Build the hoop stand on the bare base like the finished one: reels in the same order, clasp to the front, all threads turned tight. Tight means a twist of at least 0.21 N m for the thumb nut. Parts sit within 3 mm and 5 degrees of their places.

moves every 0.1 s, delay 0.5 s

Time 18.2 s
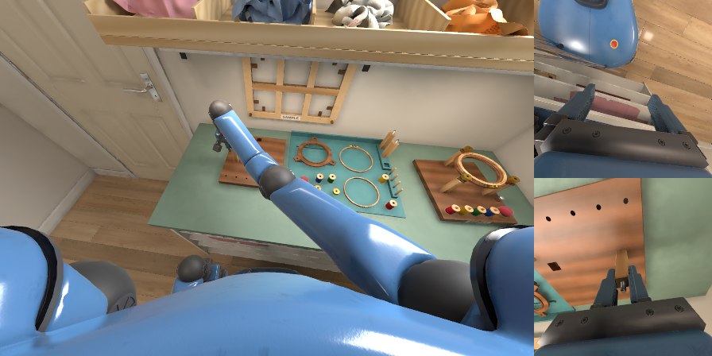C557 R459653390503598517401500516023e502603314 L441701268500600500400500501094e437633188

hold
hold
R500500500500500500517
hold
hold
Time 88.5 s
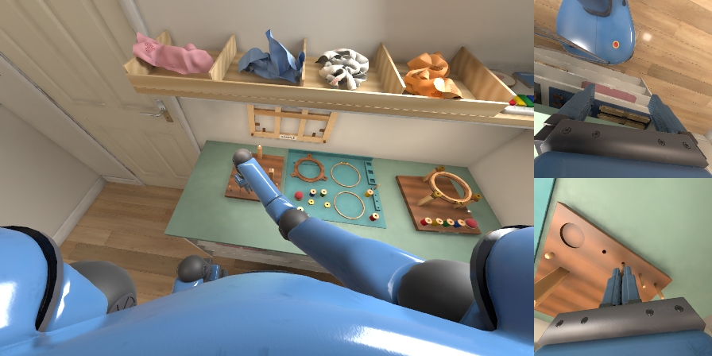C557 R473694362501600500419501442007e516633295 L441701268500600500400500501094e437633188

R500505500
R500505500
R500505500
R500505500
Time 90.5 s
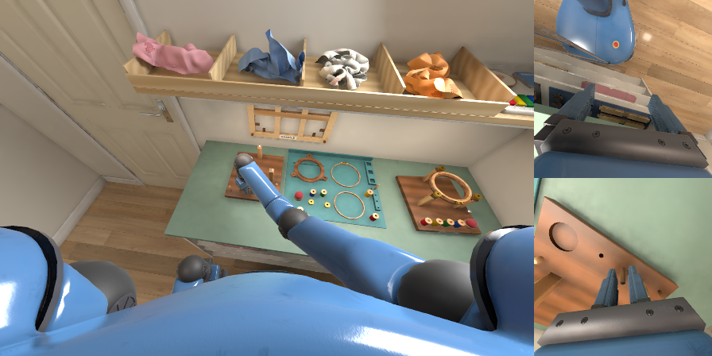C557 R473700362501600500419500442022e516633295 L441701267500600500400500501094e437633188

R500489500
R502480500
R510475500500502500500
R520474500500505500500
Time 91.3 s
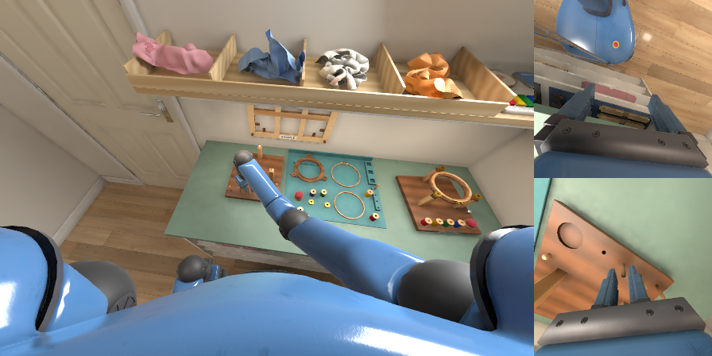C557 R473694362500600500419500442022e516633295 L441701268500600500400500501094e437633188

R553500502501512500500
R552500502501512500500
R552501502501512500500
R553501503502512500500
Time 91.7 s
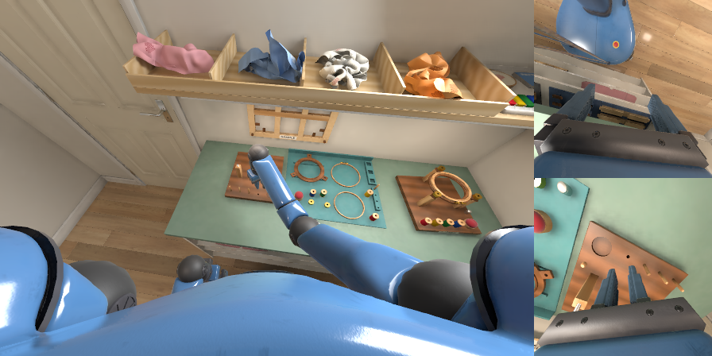C557 R490687363499600502412500453022e524639291 L441701268500600500400500501094e437633188

R554501503502512500500
R553500502502512500500
R553500502501512500500
R553500503501512500500
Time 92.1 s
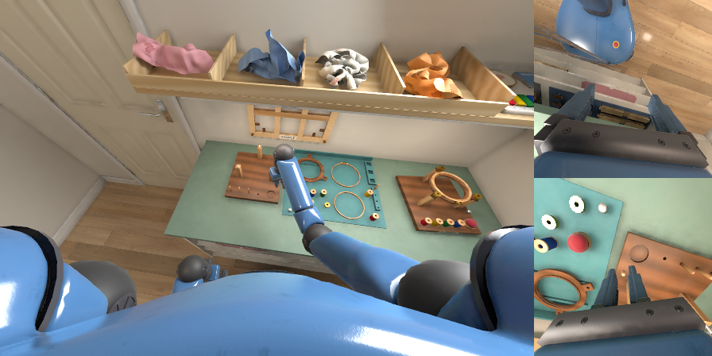C557 R513686363499600504405500470022e535644287 L441701268500600500400500501094e437633188

R553501503502512499500
R553501502502512499500
R553500502502512499500
R553500502502512499500
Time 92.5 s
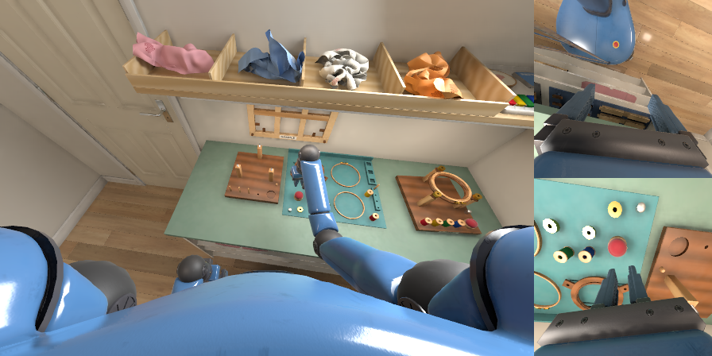C557 R537687364499600507401499488022e544647283 L441701268500600500400500501094e437633188

R553500502501512500500
R553500502501512500500
R553500503502512499500
R553501503502512499500
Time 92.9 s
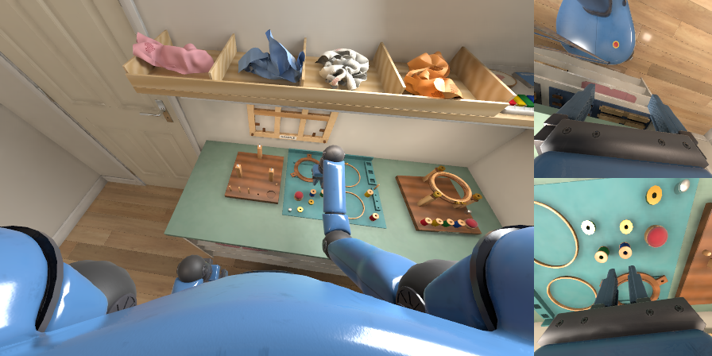C557 R561687365500600509400500507022e551647282 L441701268500600500400500501094e437633188

R553500503502512499500
R553500502501512499500
R553500502501512498500
R552500502502512498500
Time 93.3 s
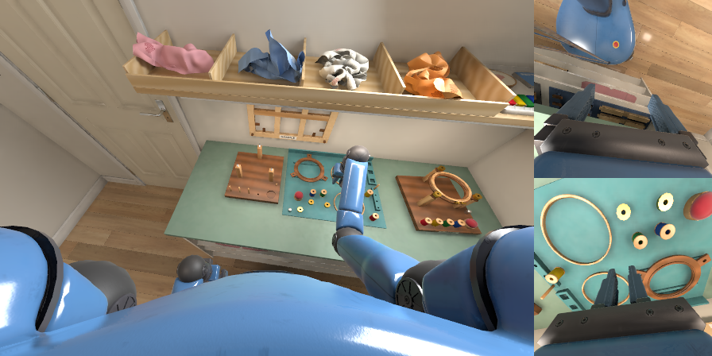C557 R584687366502599511403499525022e559646284 L441701268500600500400500501094e437633188

R551501502502511499500
R549501502501511499500
R543502502501510499500
R534503501501508499500
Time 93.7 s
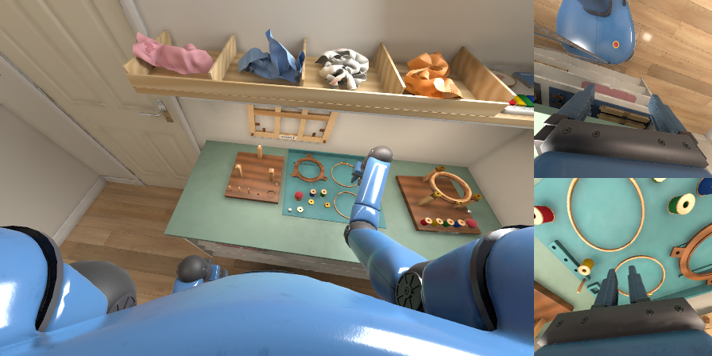C557 R608688366505599512409499543022e568642288 L441701268500600500400500501094e437633188

R522503500501505499500
R511502501
hold
R500500500
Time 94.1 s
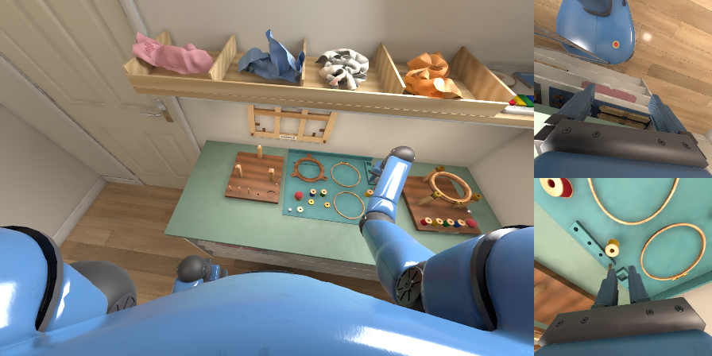C557 R630688367509599513418500557022e579636293 L441701268500600500400500501094e437633188

hold
hold
hold
R500509500
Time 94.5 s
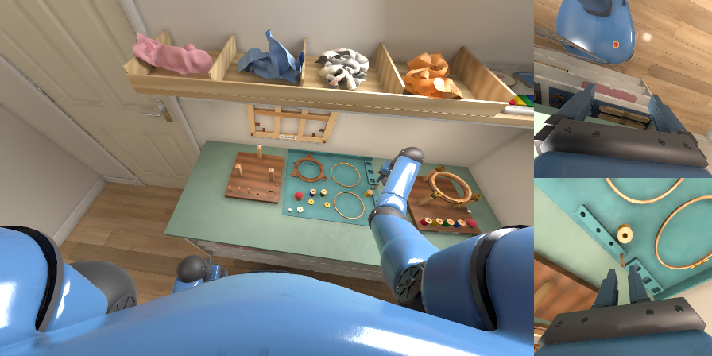C557 R639690367510599514422500562022e585631295 L441701268500600500400500501094e437633188

R500517499
R500520499500501500500
R500519500
R500515500
R500511500
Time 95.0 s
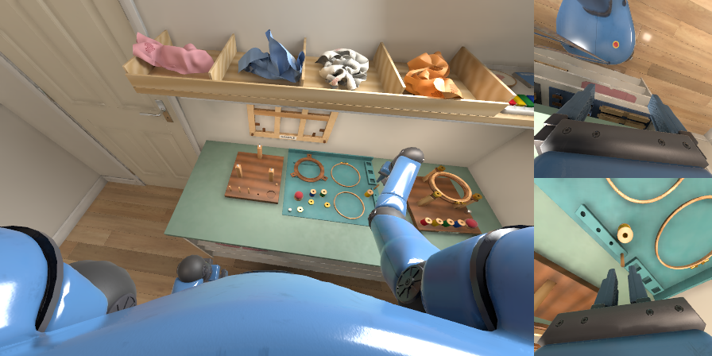C557 R639690367511598514422500562022e585631295 L441701268500600500400500501094e437633188

R500506500
hold
hold
R499500500500500500478
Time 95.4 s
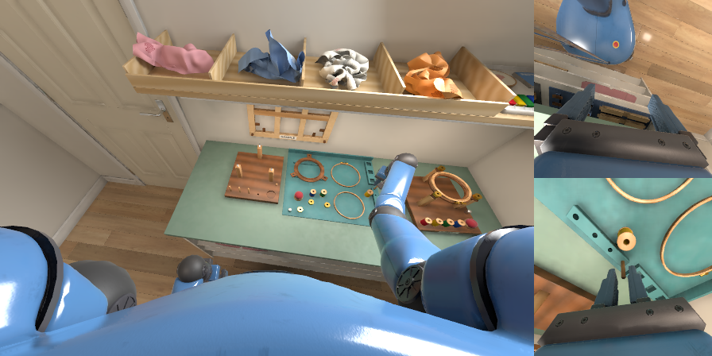C557 R639699367511599513422500563022e585630295 L441701268500600500400500501094e437633188

hold
hold
hold
hold
hold
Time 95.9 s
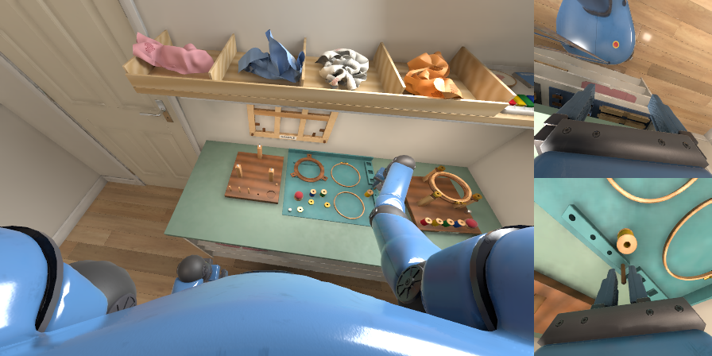C557 R639701367511598514422500563022e585630296 L441701268500600500400500501094e437633188

hold
hold
hold
hold
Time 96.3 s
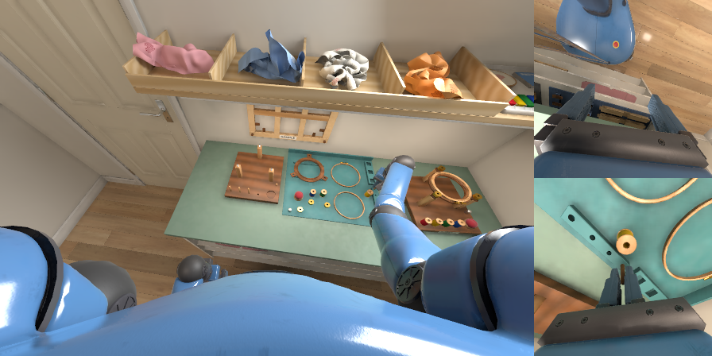C557 R639701367511598514422500563008e585630296 L441701268500600500400500501094e437633188

R500489500
R498479500500499500500
R486474499500496500500
R472473498500493500500
R459478497500491500500
R451485498500488500500
R448490498499487500500
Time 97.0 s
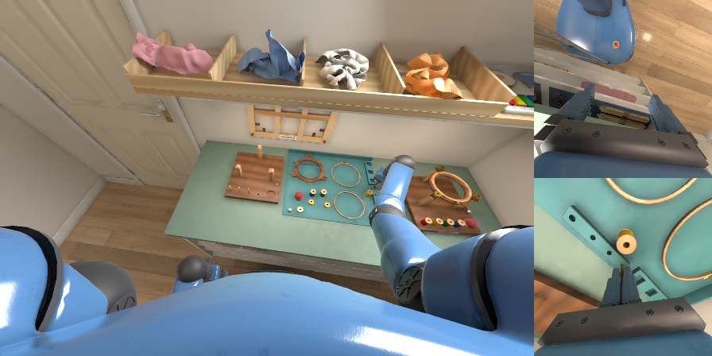C557 R639699367511598514422500563007e585630296 L441701268500600500400500501094e437633188

R447493497499487501500
R446495497500487501500
R446495497500487501500
R447496497500487500500
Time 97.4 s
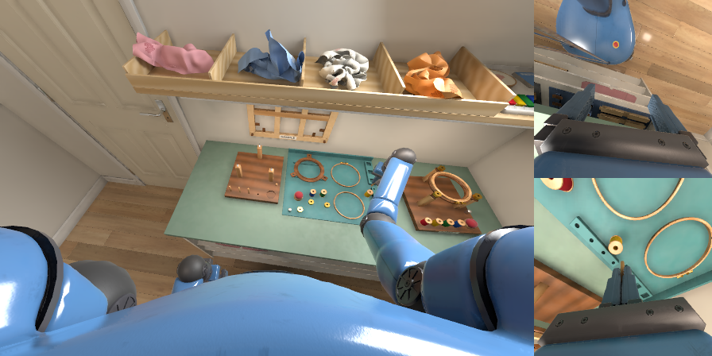C557 R628689367510598515417500555007e578637291 L441701268500600500400500501094e437633188

R447497497500487500500
R447498497500487500500
R447498497500487501500
R447499497499487501500
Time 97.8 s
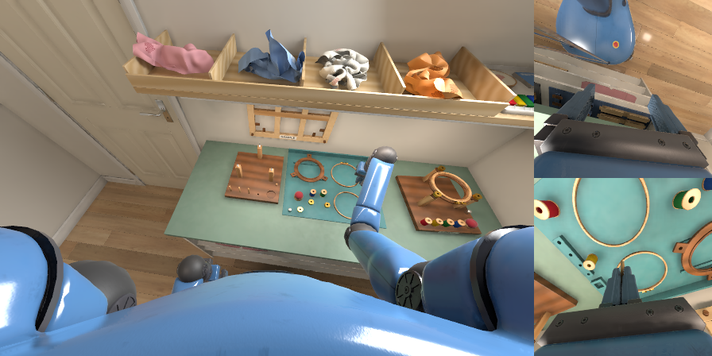C557 R605685366507598516407500538007e567643285 L441701268500600500400500501094e437633188

R448500498500487500500
R448501497500488500500
R447502497500488501500
R447502497500487501500
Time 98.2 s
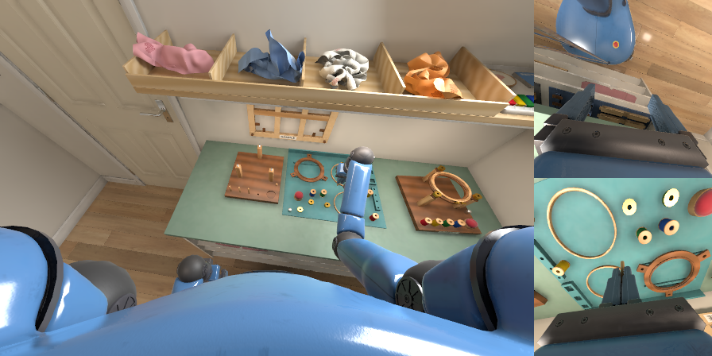C557 R581683365504598518402501519007e558647281 L441701268500600500400500501094e437633188

R447503497500487501500
R447504497500487501500
R448505497500487500500
R448505497500487500500
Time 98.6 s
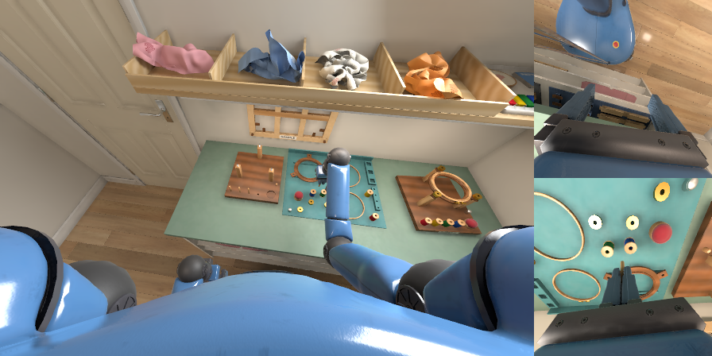C557 R558683364501598518400501500007e551649277 L441701268500600500400500501094e437633188

R448506497500487501500
R448507497500488501500
R449507497500488500500
R450508497500488500500
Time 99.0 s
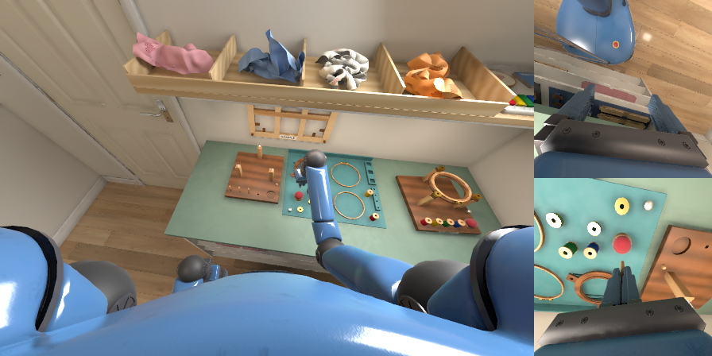C557 R534685363497598517402500480007e545649276 L441701268500600500400500501094e437633188

R452508497500488501500
R459508497500490501500
R468508498500492501500
R480506499500495500500
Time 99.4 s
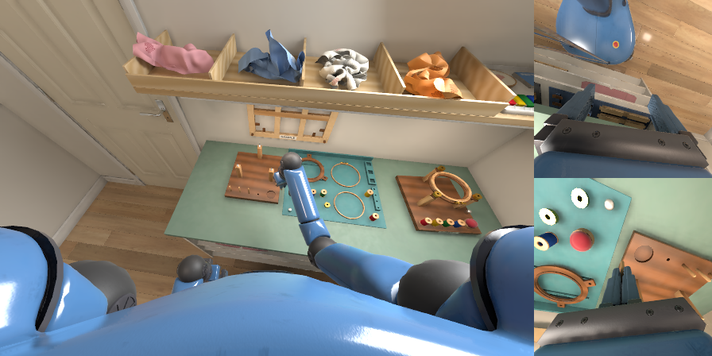C557 R511688362493598516408500461007e538648278 L441701268500600500400500501094e437633188

R490504499500497500500
hold
R500501500
hold
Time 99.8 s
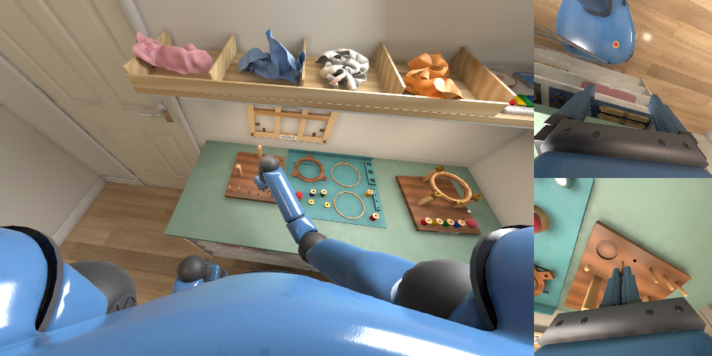C557 R490691361491599514416500446007e531646281 L441701268500600500400500501094e437633188

hold
R500499500
hold
hold
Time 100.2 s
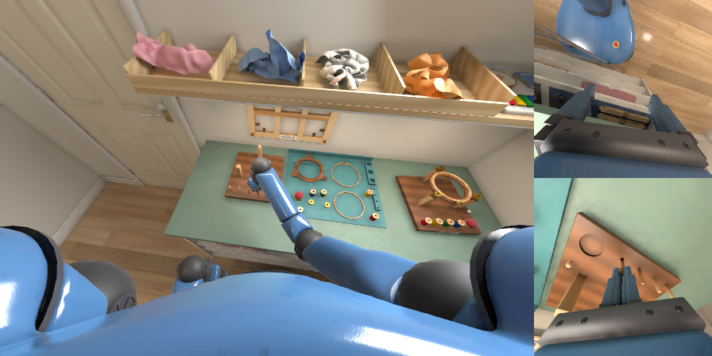C557 R484693360490599514419500441007e528645282 L441701268500600500400500501094e437633188

hold
R500501500
R500503500
R500505500
R501505500
R501505500
R500505500
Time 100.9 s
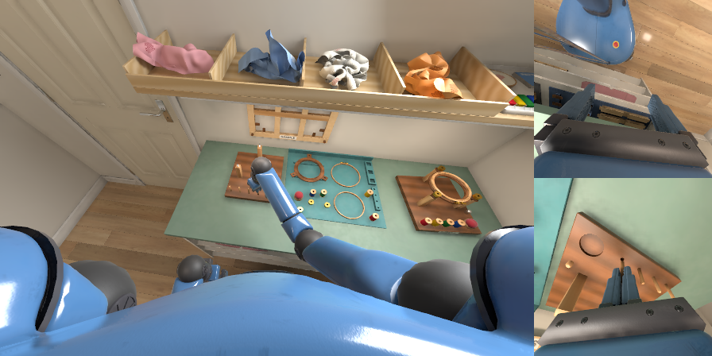C557 R484693361490599514419500441007e528645283 L441701268500600500400500501094e437633188

R500505500
R500505500
R500505500
R500505500
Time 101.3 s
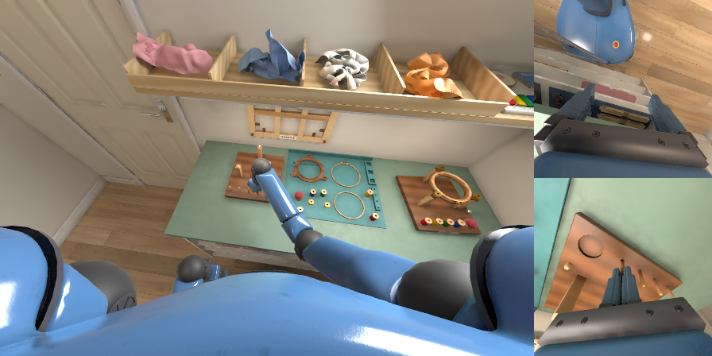C557 R484695361490599514419500441007e528645282 L441701268500600500400500501094e437633188

R500505500
R500505499
R500504500
hold
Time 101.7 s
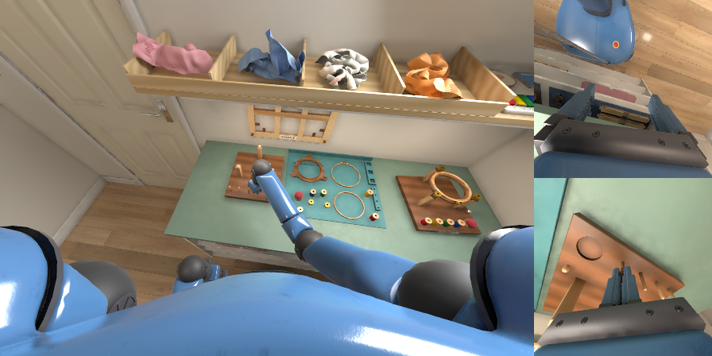C557 R484698361490599514419500441007e528645282 L441701268500600500400500501094e437633188

hold
hold
hold
hold
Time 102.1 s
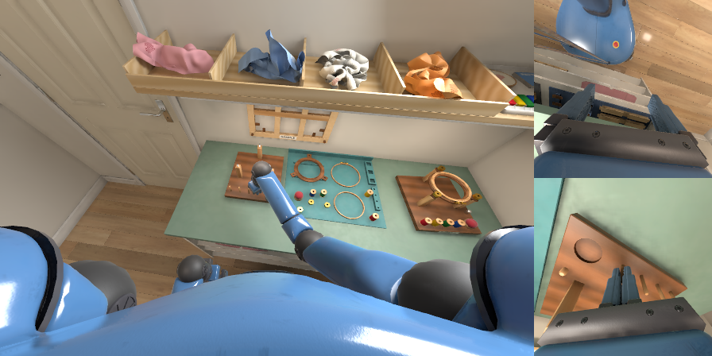C557 R484700361490599514419500441007e528645282 L441701268500600500400500501094e437633188

hold
R500501500500500500515
R500500500
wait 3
R500499500
hold
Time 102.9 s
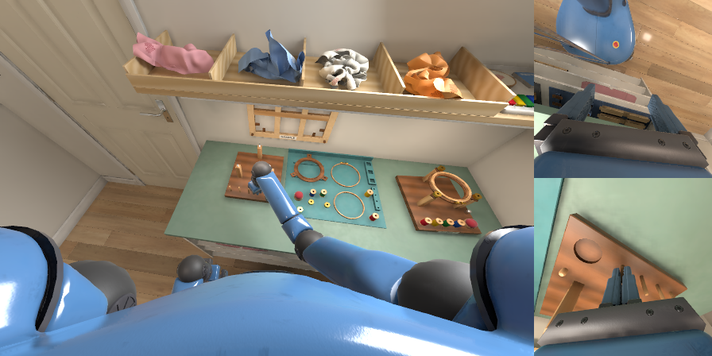C557 R484700361490599514419500441007e528645282 L441701268500600500400500501094e437633188

hold
hold
hold
hold
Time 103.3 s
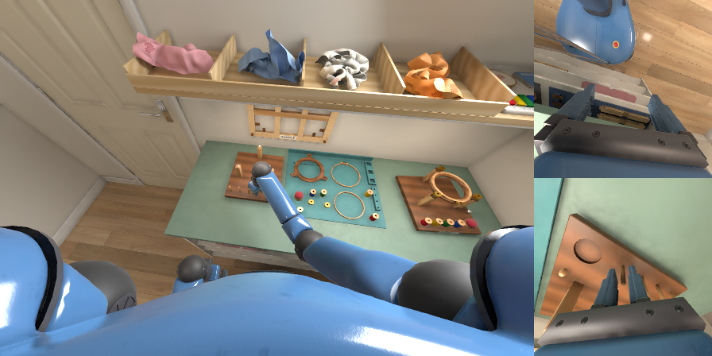C557 R484700360490599514419500441022e528645282 L441701268500600500400500501094e437633188

hold
R500490500500500500521
R502480500500501500500
R510477500500504500500
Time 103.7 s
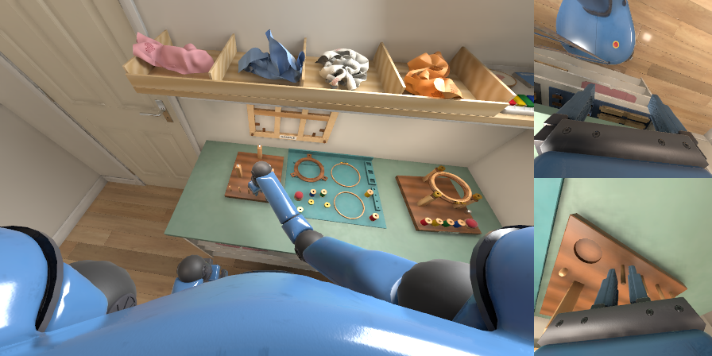C557 R484700361490599514419500441022e528645282 L441701268500600500400500501094e437633188

R522480500500508500500
R535485501500512500500
R545489501500516500500
R550492500500518500500
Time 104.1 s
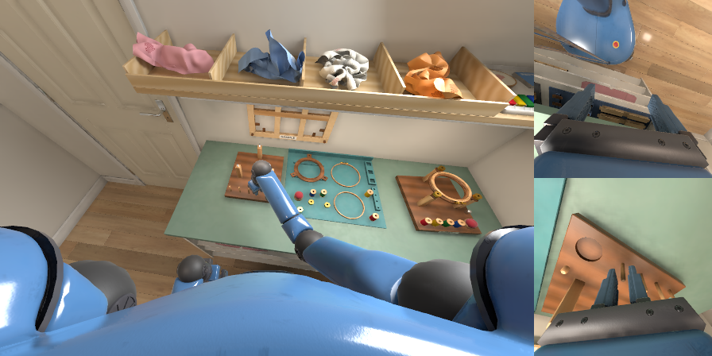C557 R484697361490599514419500442022e528645282 L441701268500600500400500501094e437633188

R550494501500518500500
R549495501500518500500
R549495500499518499500
R549496501499518499500
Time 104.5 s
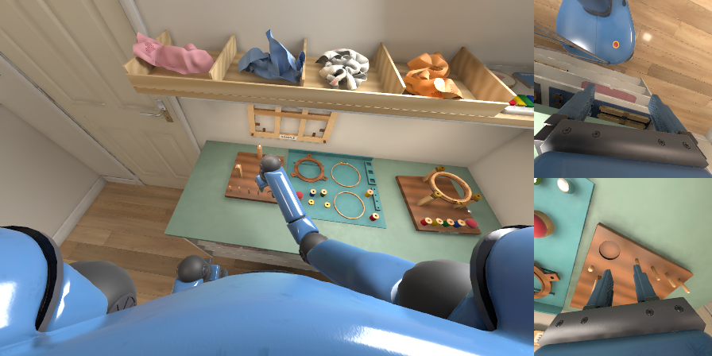C557 R496689361492598515411500454043e532646281 L441701268500600500400500501094e437633188

R549497501500518500500
R549498501500518500500
R549499500500518499500
R549499500500518499500
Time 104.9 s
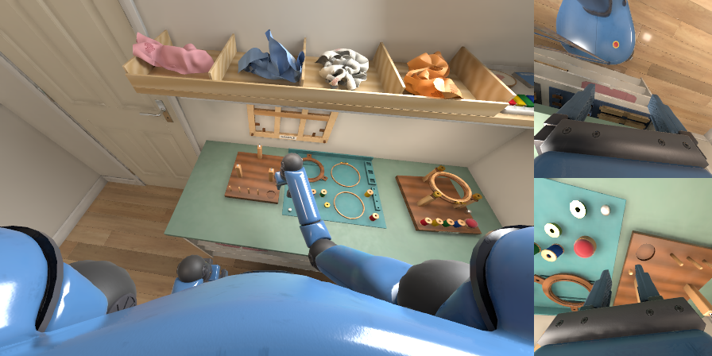C557 R518686361496598517402499480043e539649276 L441701268500600500400500501094e437633188

R549500500500518499500
R549500501500518499500
R549501501500518500500
R549502500500517500500
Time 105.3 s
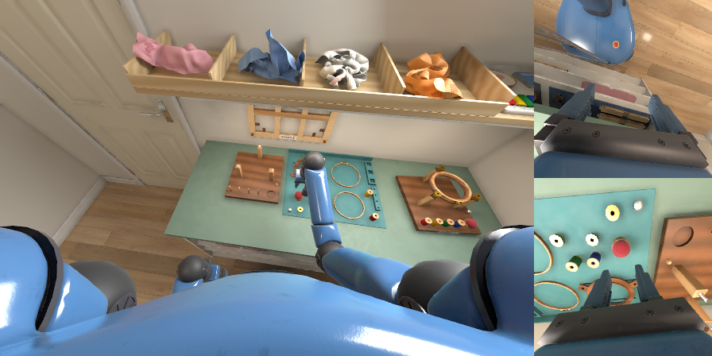C557 R540685361500599517400499508043e545650274 L441701268500600500400500501094e437633188

R549504500500517499500
R549504500500518499500
R549504500500518500500
R549505500500518500500
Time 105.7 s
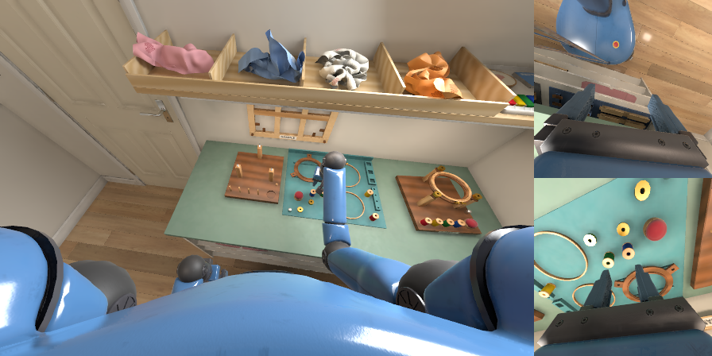C557 R562685361506599516406500535043e550650275 L441701268500600500400500501094e437633188

R549506500500518499500
R549508500500518499500
R548508500500518499500
R548508500500517499500
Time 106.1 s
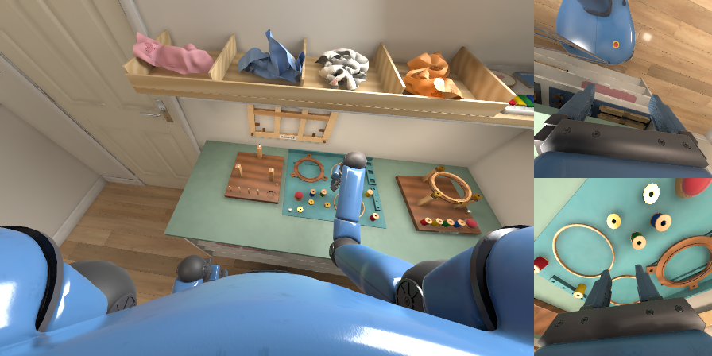C557 R584687360510599514419500559043e556649277 L441701268500600500400500501094e437633188

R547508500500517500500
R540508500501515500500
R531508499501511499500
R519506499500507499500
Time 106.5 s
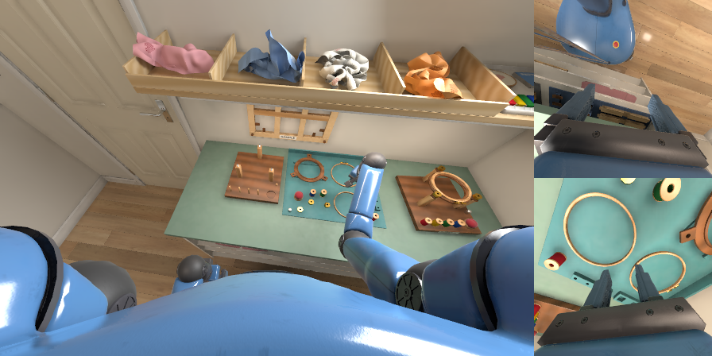C557 R605690360513599510439500579043e564646282 L441701268500600500400500501094e437633188

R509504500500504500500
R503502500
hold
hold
